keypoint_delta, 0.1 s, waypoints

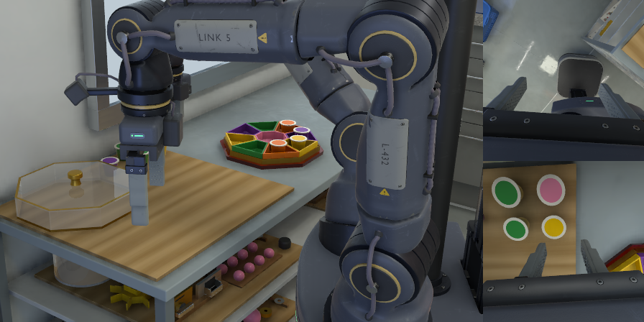R -155 625 1664, 1 100 0, 53 0 84, 52. L -116 441 916, 0 100 0, 7 0 100, 110. Base. Camera 705, 1 39 92, 100 -2 0

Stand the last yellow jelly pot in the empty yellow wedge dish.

R475511500495500501498500499 L500500501 B500500500
